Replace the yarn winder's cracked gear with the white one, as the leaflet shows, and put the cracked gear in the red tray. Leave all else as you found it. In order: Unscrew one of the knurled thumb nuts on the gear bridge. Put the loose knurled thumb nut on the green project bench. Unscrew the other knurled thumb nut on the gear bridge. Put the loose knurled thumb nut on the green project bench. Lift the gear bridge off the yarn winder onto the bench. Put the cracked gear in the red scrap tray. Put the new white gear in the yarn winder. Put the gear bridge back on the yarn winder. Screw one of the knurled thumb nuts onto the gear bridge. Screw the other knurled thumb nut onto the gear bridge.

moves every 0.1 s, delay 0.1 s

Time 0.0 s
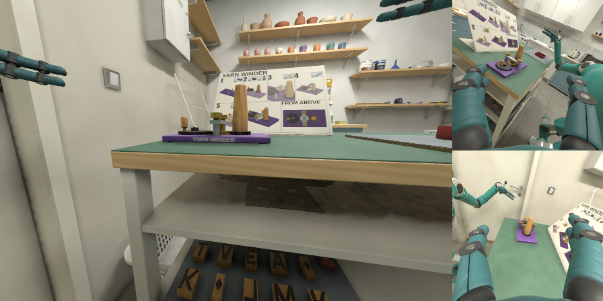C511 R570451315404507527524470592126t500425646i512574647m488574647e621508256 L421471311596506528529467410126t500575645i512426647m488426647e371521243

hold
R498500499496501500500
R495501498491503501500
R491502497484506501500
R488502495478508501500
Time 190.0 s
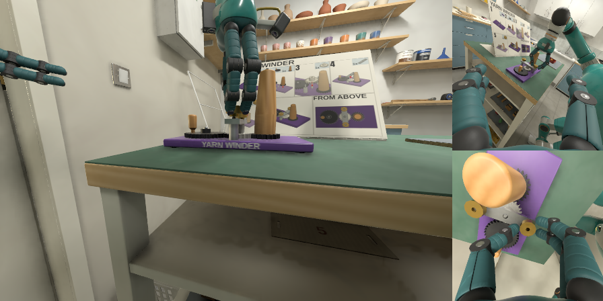C511 R499493314500600500538500407026t500478645i512521646m488521646e571429296 L421471311596506528529467410126t500575645i512426647m488426647e371521243

R500500500500443500500t500504500i500497500m500497500
R500501500500443500500m500496500
R500501500499451500500t500504500i500496500e501508504
R500500500499490500500t500499500i500496500m500496500
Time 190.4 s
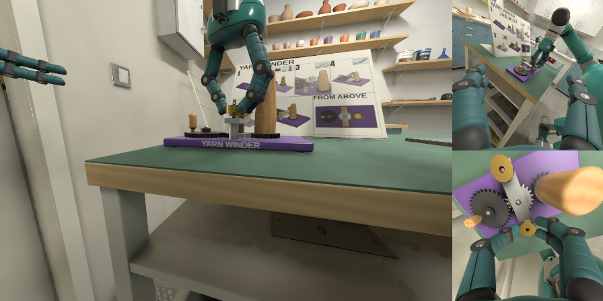C511 R499492314500600500594500465022t500479646i512519646m488518646e572434298 L421471311596506528529467410126t500575645i512426647m488426647e371521243

R500500499500531500500t500503499i500499500m500499500
R500500499501552500500t500507498i500498499m500497499
R500500500501556500500t500512496i500495498m500495498
R501500501501556500500m500494498e497484492
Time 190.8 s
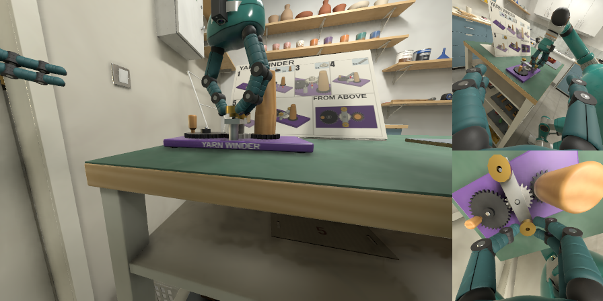C511 R499493314500600500577500436020t500480645i512517646m488517646e572432297 L421471311596506528529467410126t500575645i512426647m488426647e371521243

R501500500500556500500t500511496i500493498m500493498
R501499500500556500500
R501499500500557500500t500508497i500495498m500495498
R501499500501556500500t500503499i500499499m500498499
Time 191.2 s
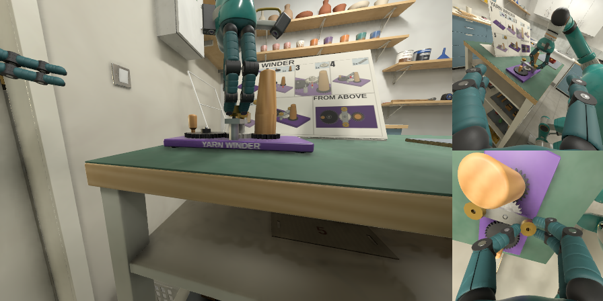C511 R499493314500600500504500400018t500481645i512516646m488517646e571426294 L421471311596506528528467410126t500575645i512426647m488426647e371521243

R501499500501549500500t500499500i500501500m500501500e495486492
R500499500500511500500t500498500i500502500m500502500
R500500500500468500500t500497500i500502500m500502500
R500501500499448500500
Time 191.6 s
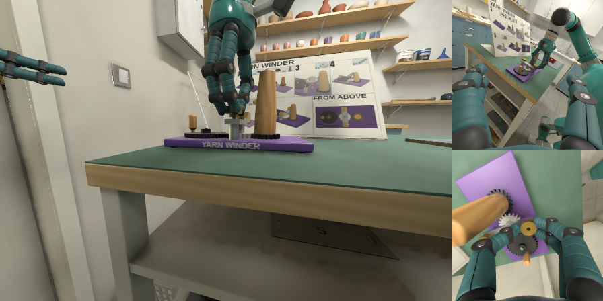C511 R499493314500600500457500410022t500479645i512518646m488519646e570423293 L421471311596506528529467410126t500575645i512426647m488426647e371521243

R500500500499444500500t500499500
R499500500500444500500i500501500e502511506
R500500500500444500500i500501500m500501500
R500500499499443500500i500502500
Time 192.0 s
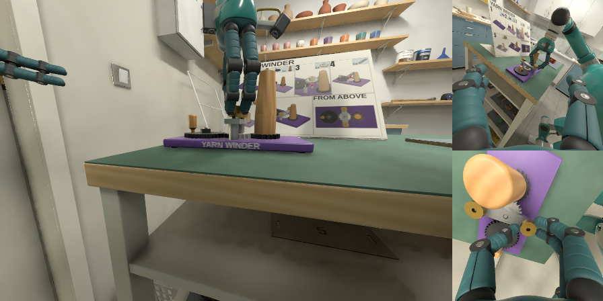C511 R499493314500600500527500404025t500478645i512519646m488520646e571428295 L421471311596506528529467410126t500575645i512426647m488426647e371521243

R500500500499443500500t500504500i500497501m500496500
R500500500500443500500e501511505
R500500500500448500500t500499500m500496500
R500500499500467500500t500502500i500499500m500499500
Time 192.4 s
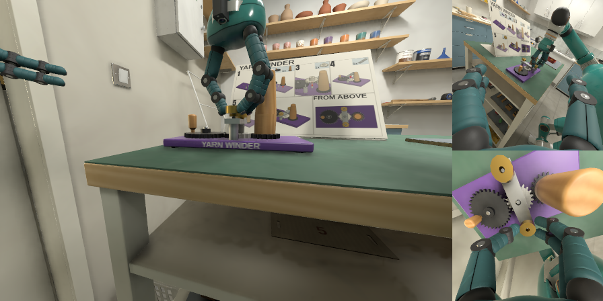C511 R499492314500600500590500457022t500479646i512518647m488518646e572433297 L421471311596507528529467410126t500575645i512426647m488426647e371521243

R500500500500488500500t500507498i500497499m500498499
Rt500512496i500494497m500495498
Rt500512495i500494497m500494497
R501500500500504500500t500512496i500494498m500492498
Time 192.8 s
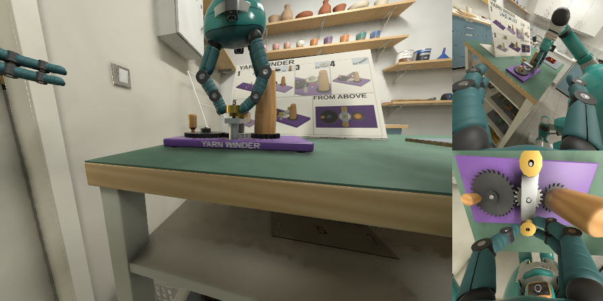C511 R499492314500600500599500485019t500480646i512516646m488517646e572435298 L421471311596506528529467410126t500575645i512426647m488426647e371521243

R501500500500523500500
R501500500500544500500m500492498
R501500500500555500500e497486494
R501500499501556500500
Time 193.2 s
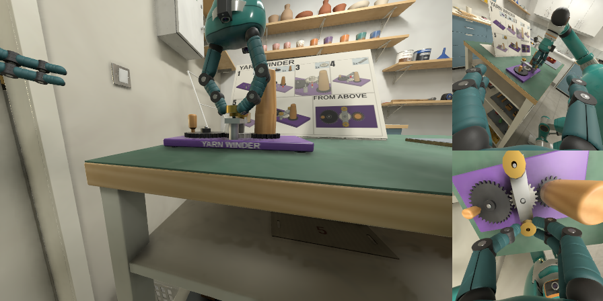C511 R499492314500600500588500453018t500481645i512515646m488517646e572434298 L421471311596506528529467410126t500575645i512426647m488426647e371521243

R501500499501557500500
R500500500500556500500
R500500500500557500500e496485492
R500500500501557500500t500508497i500496499m500494498
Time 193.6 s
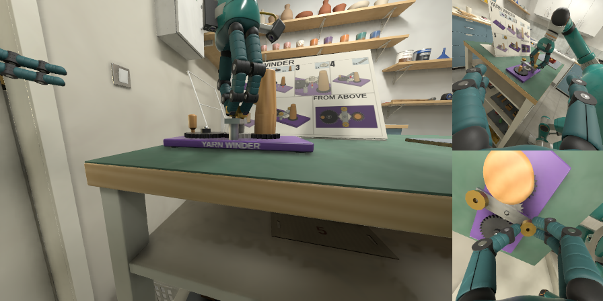C511 R499493314500600500525500403018t500481645i512515646m488517646e571428295 L421471311596506528529467410126t500575645i512426647m488426647e371521243

R500500500501556500500t500502499i500498499m500498499
R500500500500548500500t500499500i500501500m500501500
R500500500500510500500t500498500i500502500m500502500
R499500500500468500500t500497500i500503500m500502500e502506504
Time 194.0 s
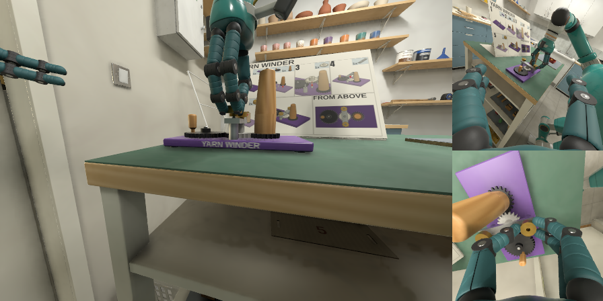C511 R500492314500600500446500416020t500480645i512517646m488519646e570422292 L421471311596506528529467410126t500575645i512426647m488426647e371521243

R500500500500448500500m500502500
R500500500499444500500
R500500500499443500500i500502500
R500500501500443500500m500501500e502510505
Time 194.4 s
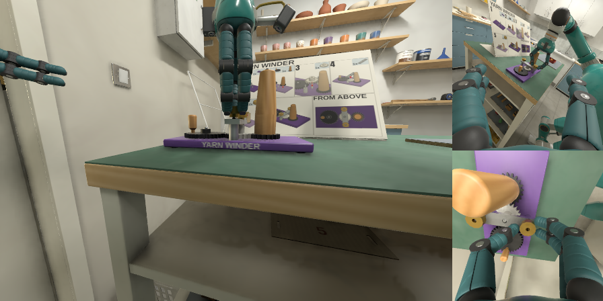C511 R500493313500600500507500400025t500477645i512519646m488520647e571427294 L421471311596506528529467410126t500575645i512426647m488426647e371521243

R500500500500444500500i500502500
R500500499499444500500t500504500i500497501m500496500
R500500500499444500500t500505500m500495500
R500500501500452500500t500502500i500496500m500495500
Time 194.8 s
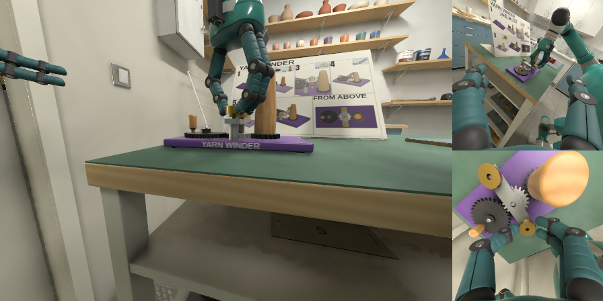C511 R499493313500600500579500439025t500478645i512520646m488520647e572432297 L421471311596506528529467410126t500575645i512426647m488426647e371521243

R500500499500491500500t500502499i500499499m500499499
R500500499500531500500t500506498i500497499m500497499e498490496
R500500500501552500500i500498499
R501500500501557500500m500498499
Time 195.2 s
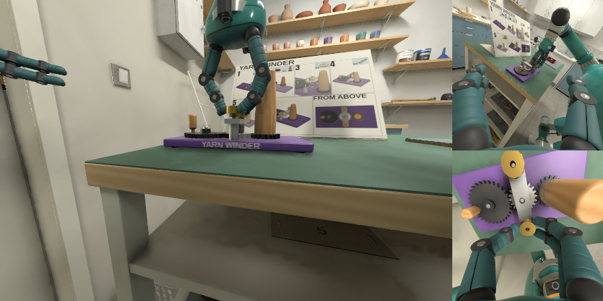C511 R499493314500600500583500445020t500480645i512517646m488517646e572432297 L421471311596506528529467410126t500575645i512426647m488426647e371521243

R501500500500557500500t500506498i500497499m500496499
R501500500500557500500t500507498e496486493
R500500500501556500500t500508497i500496498m500495498
R500500500501556500500t500506498i500497499m500496499
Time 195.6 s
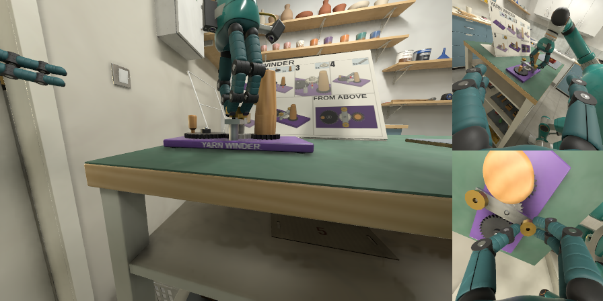C511 R499493314500600500525500403019t500480645i512516646m488517646e571428295 L421471311596506528529467410126t500575645i512426647m488426647e371521243

R500500500500556500500t500502500i500499500m500499500e496486492
R500500500500549500500t500499500i500501500m500501500
R500500500500510500500t500497500i500502500m500502500
R500500500500468500500i500502500m500502500
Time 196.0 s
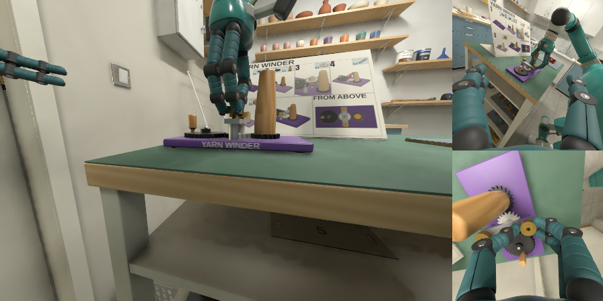C511 R499493314500600500448500415021t500480646i512517646m488518647e569422292 L421471311596506528529467410126t500575645i512426647m488426647e371521243

R500500500500448500500
R500500500500443500500i500502500m500502500e503512507
R500500500499444500500i500502500
R500500500499444500500i500502500
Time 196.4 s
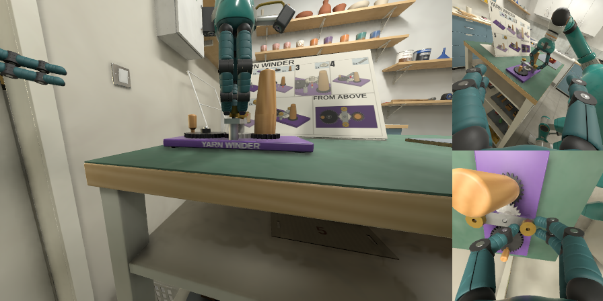C511 R499493314500600500518500402025t500477645i512519646m488520647e571428295 L421471311596506528529467410126t500575645i512426647m488426647e371521243

R500500500499443500500
R500500500500443500500t500504500i500497500m500496500e501511505
R500500500500444500500t500505500m500495500
R500500500500451500500t500505500i500496500m500495500
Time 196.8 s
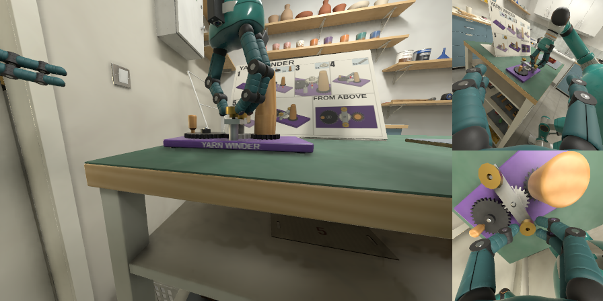C511 R499493314500600500579500439025t500478645i512520646m488520647e572432297 L421471311596507528529467410126t500575645i512426647m488426647e371521243

R500501500500490500500t500501500i500501501m500499500
R500501500500532500500t500505498i500499500m500498499e497490496
R500500499500553500500t500509496i500496498m500494497
R501500500501556500500t500511495i500493497m500492497
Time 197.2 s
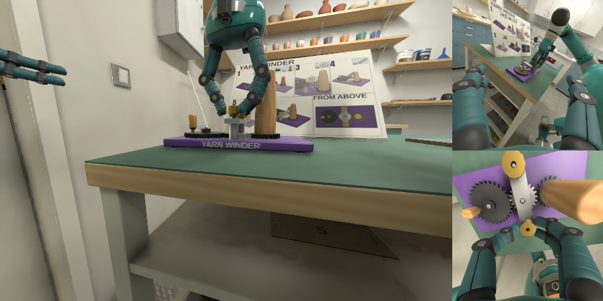C511 R499493314500600500588500453021t500480646i512518647m488518647e572433298 L421471311596506528529467410126t500575645i512426647m488426647e371521243

R501500500501556500500t500510496
R501499500500557500500t500511497m500492498
R501499500500557500500e497485492
R501499500501556500500t500508497i500496499m500494498
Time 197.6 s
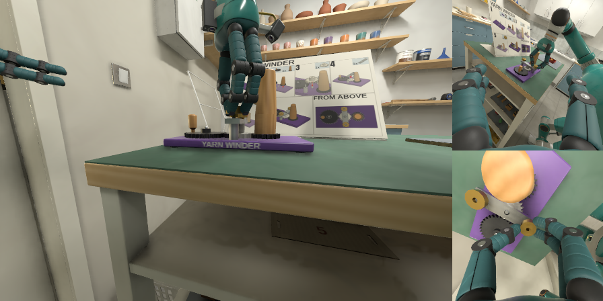C511 R499493314500600500524500403018t500481645i512516645m488517646e571428295 L421471311596506528529467410126t500575645i512426647m488426647e371521243

R501499500501557500500t500502499i500498500m500498499
R501499500500548500500t500499500i500501500m500501500
R500499500500510500500t500498500i500502500m500502500
R500500500500468500500e502505503
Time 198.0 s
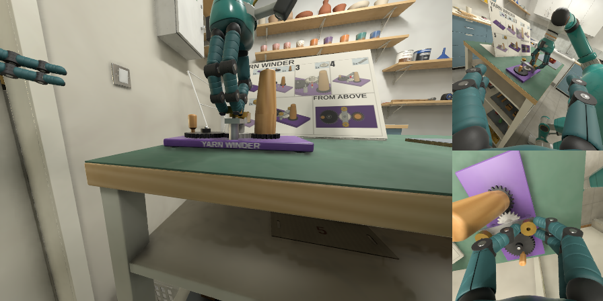C511 R499493314500600500448500415020t500480645i512517646m488518646e570423292 L421471311596506528528467410126t500575645i512426647m488426647e371521243

R500500500499448500500
R500500500499444500500
R500500500499443500500
R500500500500443500500
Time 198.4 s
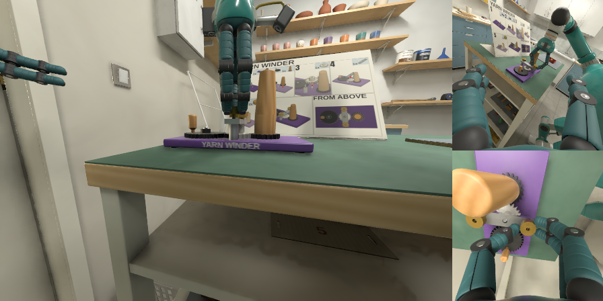C511 R499493314500600500507500400023t500479645i512519646m488519646e571427294 L421471311596506528529467410126t500575645i512426647m488426647e371521243

R499500500500444500500i500501500m500501500e501510505
R500501499499444500500t500504500i500497501m500496500
R500500500499444500500t500501500
R500500500500448500500i500496500
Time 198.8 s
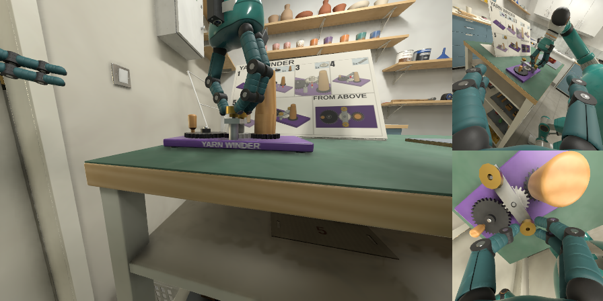C511 R499493314500600500579500439023t500479646i512519646m488519646e572432297 L421471311596506528529467410126t500575645i512426647m488426647e371521243

R500500499500467500500t500505498i500499499m500499499
Rt500509497i500497498m500496498
R500500500t500510496i500496498m500496498
Rt500508498m500497499
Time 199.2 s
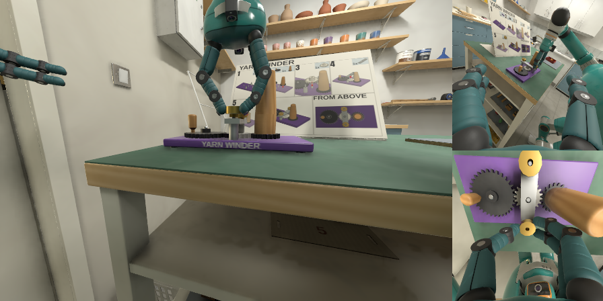C511 R499493314500600500599500485019t500480645i512516646m488516646e572436299 L421471311596506528529467410126t500575645i512426647m488426647e371521243

R501500500500504500500t500507498i500497499
R501500500500523500500t500508498i500496499m500496499e500491496
R501500500501544500500t500509496i500495498m500495498
R501500500501554500500t500510496m500494498
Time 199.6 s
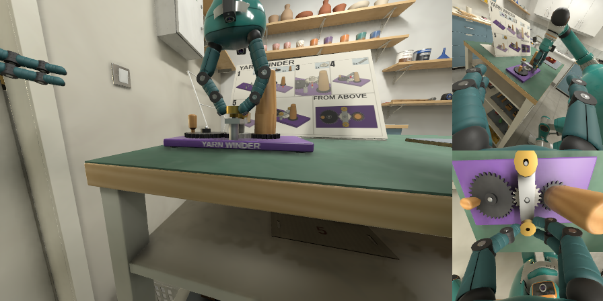C511 R499493314500600500593500462018t500481645i512516646m488517646e572433298 L421471311596506528529467410126t500575645i512426647m488426647e371521243

R501500500500556500500
R501499500500557500500e497486493
R500499500501557500500
R500499500501557500500
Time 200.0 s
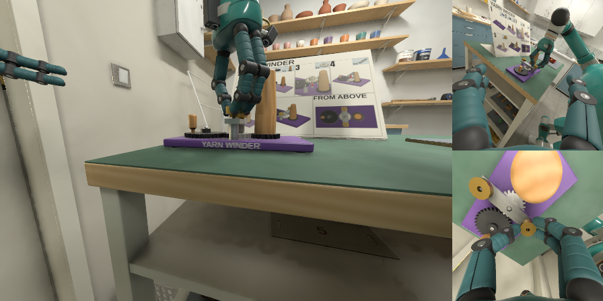C511 R499493314500600500544500410018t500481645i512516646m488516646e571429296 L421471311596506528529467410126t500575645i512426647m488426647e371521243

R500500500501557500500t500507498i500496499m500496499
R500500500501557500500t500502500i500499500m500498500e496485492
R500499500501549500500t500499500i500501500m500501500
R500500500500509500500t500498500i500502500m500502500
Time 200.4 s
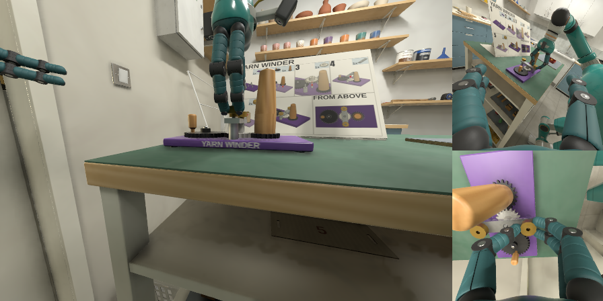C511 R499493314500600500454500411019t500480645i512517646m488517646e569422292 L421471311596506528529467410126t500575645i512426647m488426647e371521243

R500500500499468500500
R500500501499448500500e504512507
R500500500499444500500t500499500
R500500500499444500500t500500499
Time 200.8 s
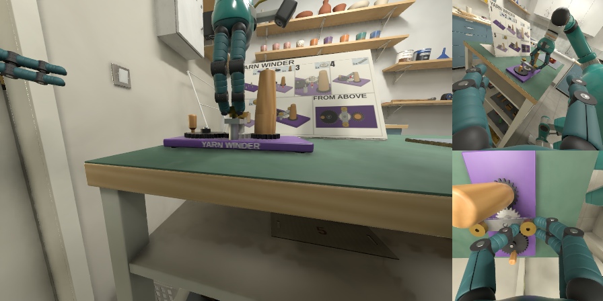C511 R499493314500600500487500401023t500479645i512518646m488519646e570426294 L421471311596506528529467410126t500575645i512426647m488426647e371521243

R500500500499443500500i500501500m500501500
R500500500500444500500t500501500e502511505
R500501499500444500500t500502501i500497501m500496501
R500500500499444500500t500500501m500496500
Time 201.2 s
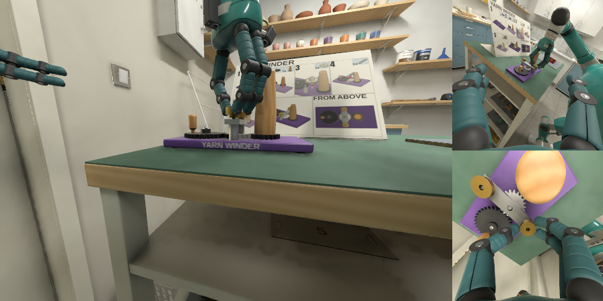C511 R499493314500600500565500424024t500479645i512519646m488520646e572431297 L421471311596507528529467410126t500575645i512426647m488426647e371521243

R500500500499452500500i500501500m500500499e501509504
R500500500500490500500t500504499i500499499m500499499
R500500500501531500500t500508497i500496498m500496498
R500500500501552500500t500509497i500495498m500494498
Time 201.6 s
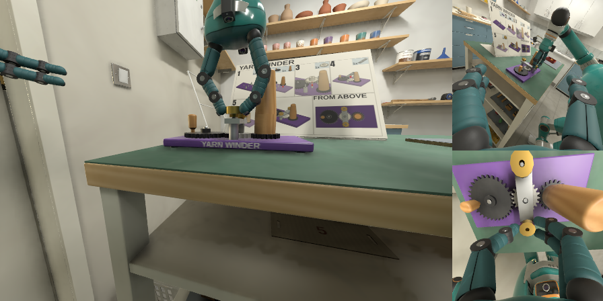C511 R499493314500600500595500469022t500478646i512518646m488518646e572434298 L421471311596506528529467410126t500575645i512426647m488426647e371521243

R500500500501556500500t500506498i500497499m500496499e498487494
R501500500500557500500
R501500500500556500500t500506498i500496499m500495499e498486493
R500500500501557500500t500507497m500494498
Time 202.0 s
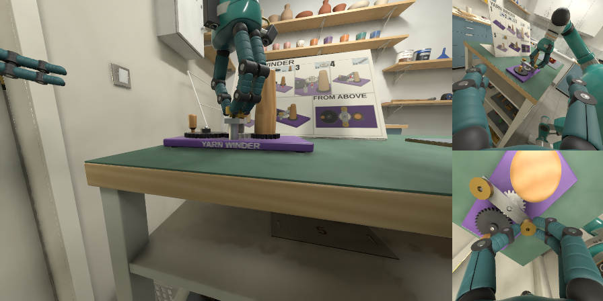C511 R499493314500600500535499406019t500481645i512516646m488517646e571428295 L421471311596506528529467410126t500575645i512426647m488426647e371521243

R500500500501557500500t500506498m500495499
R500500500501556500500t500502499i500499499m500498499
R500499500501548500500t500499500i500501500m500501500e496486492
R500499500500510500500t500497500i500502500m500502500
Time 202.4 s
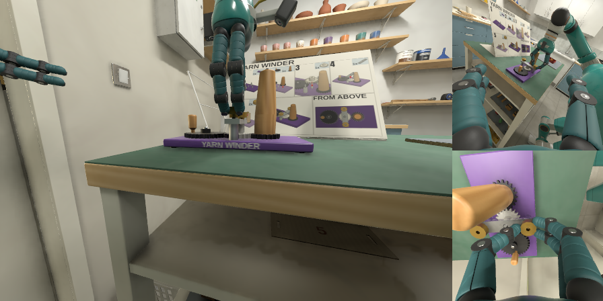C511 R499493314500600500455500411019t500481645i512517646m488517646e569423292 L421471311596506528529467410126t500575645i512426647m488426647e371521243

R500500500499468500500
R500501501499448500500
R500500500500444500500e504513507
R500500500500443500500t500501500i500502500m500501500
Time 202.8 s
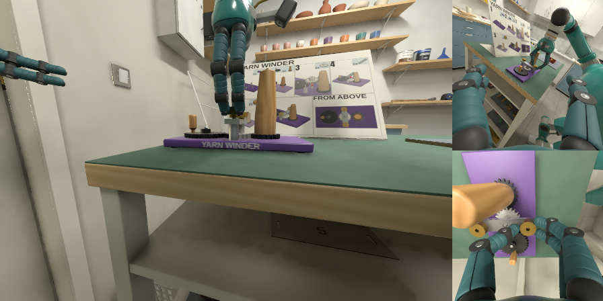C511 R499493314500600499486500401023t500478645i512518646m488519646e570426294 L421471311596506528529467410126t500575645i512426647m488426647e371521243

R500500500499443500500
R500500500499444500500m500501500e502511505
R500500500499444500500t500502501i500497501m500497501
R500500500499444500500t500501501m500496501
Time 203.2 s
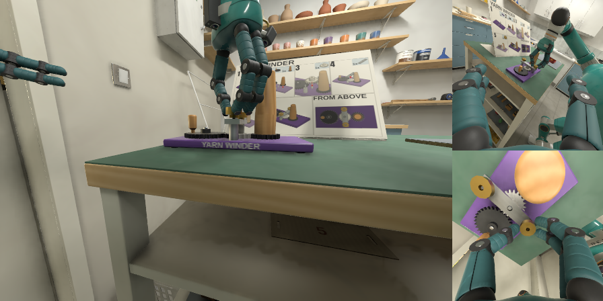C511 R499492314500600500572500431024t500478645i512520646m488520646e572432297 L421471311596507528529467410126t500575645i512426647m488426647e371521243

R500500500500451500500t500499500i500496500m500495500
R500501500500490500500t500502499i500500499m500499499e500500500
R500501499500532500500t500507497i500498498m500497498
R500500500501553500500t500511497i500495498m500494498
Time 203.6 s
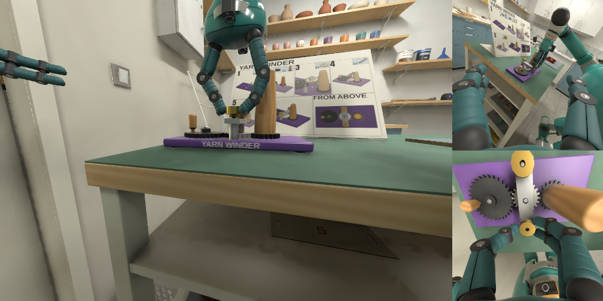C511 R499493314500600500595500470022t500478645i512517646m488517647e572435298 L421471311596506528529467410126t500575645i512426647m488426647e371521243

R500500500501556500500t500511497m500493498
R501500500501557500500i500494499e498486493
R501499500500557500500i500493498m500493498
R501499500500557500500
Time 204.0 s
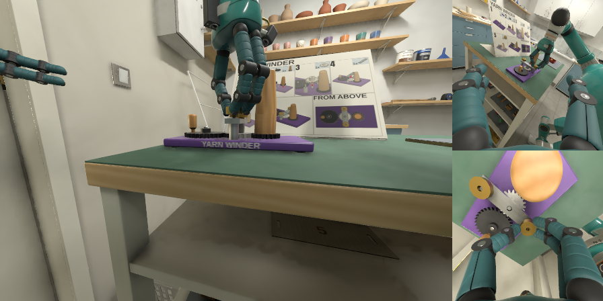C511 R499493314500600500535500406018t500481645i512516646m488516646e571428295 L421471311596506528529467410126t500575645i512426647m488426647e371521243

R500500500501557500500t500507497i500495498m500495498e497485492
R500500500501556500500t500502499i500498499m500498499
R500499500501548500500t500499500i500501500m500501500
R500500500500510500500t500498500i500502500m500502500
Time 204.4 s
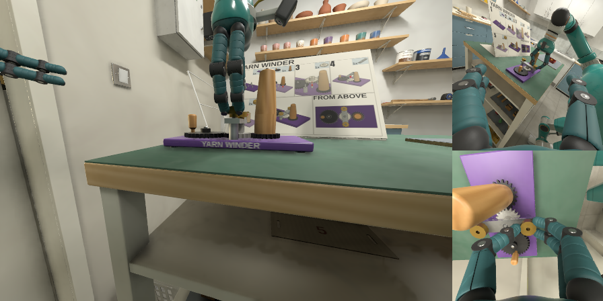C511 R499493314500600500463500407019t500481645i512516646m488517646e570424293 L421471311596506528529467410126t500575645i512426647m488426647e371521243

R500500500500468500500t500498500i500503500m500502500
R500500501499447500500i500502500e504512507
R500500500499444500500m500501500
R500500500499444500500i500501500m500502500
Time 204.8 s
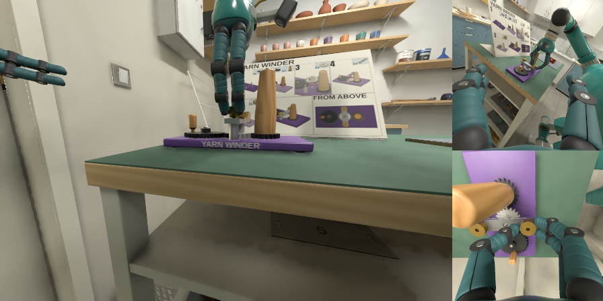C511 R499493314500600500497500400024t500478645i512519646m488519646e571427295 L421471311596506528529467410126t500575645i512426647m488426647e371521243

R500500500499444500500
R500500500500444500500i500501500e502511505
R500500500500444500500t500503500i500497501m500496500
R500500500499443500500t500504500
